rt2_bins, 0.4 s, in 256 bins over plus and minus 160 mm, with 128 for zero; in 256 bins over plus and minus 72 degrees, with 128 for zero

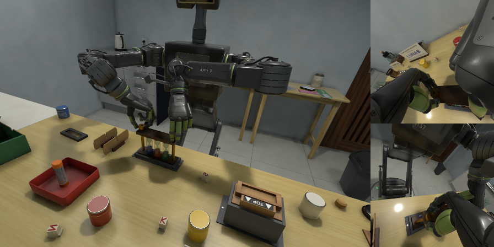R 423 -65 136, 0 0 -100, -70 71 1, 22, tips 15 28 124, 24 64 126, 6 65 126, -10 40 66, -21 39 59. L 426 71 133, -1 1 -100, -89 -46 1, 23, tips 15 -27 125, 24 -64 126, 7 -65 126, -10 -40 66, -21 -39 59. Base. Camera 912 278 466, -83 -29 -48, -37 93 7

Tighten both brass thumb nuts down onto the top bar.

0 129 128 127 128 128 127 244 129 135 126 127 125 127 128 126 126 128 128 126 128 128 126 129 128 128 127 128 127 239 128 129 127 128 129 128 128 131 128 128 128 128 128 128 128 128 128 128
